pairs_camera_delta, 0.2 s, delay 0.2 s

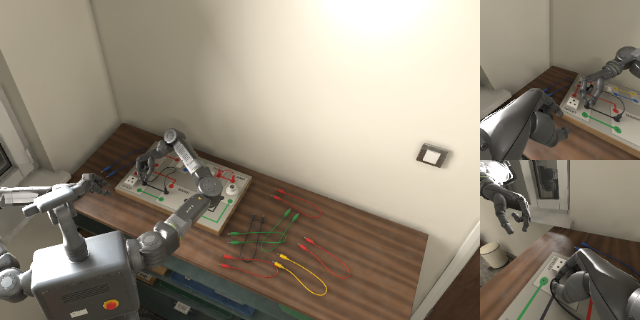R -412 76 1900, -18 97 15, -96 -21 16, 0, tips 17 35 124, 16 55 125, 7 44 71, -10 41 63, -22 39 57. L -524 114 1766, 60 38 70, 30 70 -64, 12, tips 15 -28 125, 15 -65 126, 7 -44 74, -10 -40 66, -22 -39 60. Base. Camera 2364, 2 -68 -74

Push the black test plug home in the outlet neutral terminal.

R: position x=+0 y=+2 z=+1 rotation rx=+0.1 ry=+0.1 rz=+0.0 grip=+9 thumb thumb_x=-2 thumb_y=-6 thumb_z=+0 index index_x=-1 index_y=+9 index_z=+1 middle middle_x=+0 middle_y=+0 middle_z=+2 ring ring_x=+0 ring_y=+0 ring_z=+2 little little_x=+0 little_y=+1 little_z=+1 | L: position x=+0 y=+0 z=+0 grip=-1 thumb thumb_x=+0 thumb_y=+0 thumb_z=+0 index index_x=+0 index_y=+0 index_z=+0 middle middle_x=+0 middle_y=+0 middle_z=+0 ring ring_x=+0 ring_y=+0 ring_z=-1 little little_x=+0 little_y=+0 little_z=+0
